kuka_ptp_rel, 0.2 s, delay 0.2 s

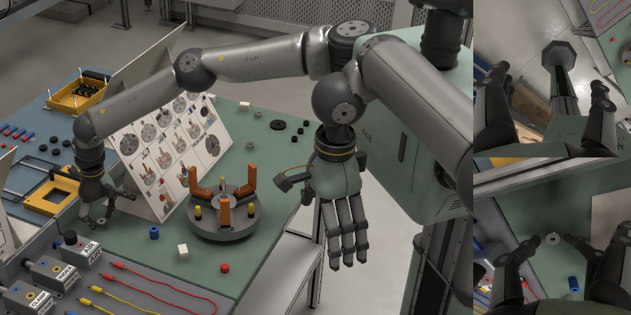R joints 79 35 -127 35 -54 27 -114, 619 -503 25, 0 0 -100, -81 -58 0, 36, tips 0 -28 144, 23 101 131, 0 26 146, -23 103 129. L joints 134 38 -87 140 -81 45 -73, 311 129 439, 0 0 -100, 0 -100 0, 126, tips 0 76 145, 23 -74 147, 0 -74 147, -23 -74 147. Torso joints 869. Base. Camera 694 789 1119, -27 -76 -59, -94 34 -1

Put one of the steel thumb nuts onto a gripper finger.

R: PTP_REL {A1 -0.15, A2 -0.28, A3 -0.23, A4 -0.49, A5 0.04, A6 0.44, A7 -0.07}
R: GRIP(16.6)
R: SET_thumb({thumb_x 0.0, thumb_y 2.4, thumb_z 0.0})
R: SET_middle({middle_x 0.0, middle_y -3.1, middle_z 0.0})
